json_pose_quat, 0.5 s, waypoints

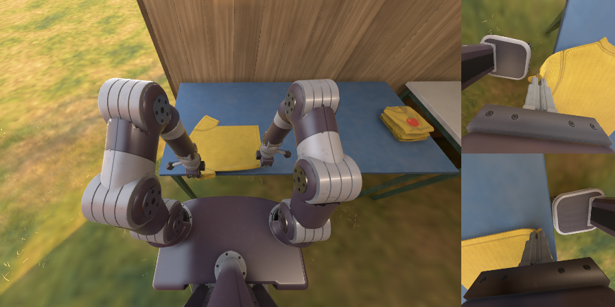R 358 -165 38, 0 0 -100, -100 0 0, 4. L 288 156 70, 1 0 -100, 100 1 1, 4. Base. Head 0 60. Camera 9 0 755, 50 0 -87, 0 -100 0
{"right": {"position": [0.358, -0.165, 0.038], "rotation": [0.001, 0.706, -0.709, -0.001], "gripper": 0.004}, "left": {"position": [0.288, 0.156, 0.070], "rotation": [0.004, 0.705, 0.709, 0.004], "gripper": 0.004}, "base": [0.000, 0.000, 0.000], "head": [0.000, 1.047]}

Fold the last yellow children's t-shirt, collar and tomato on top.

{"right": {"position": [0.368, -0.165, 0.049], "gripper": 0.003}, "left": {"position": [0.315, 0.156, 0.105], "rotation": [0.003, 0.704, 0.710, 0.004], "gripper": 0.006}}
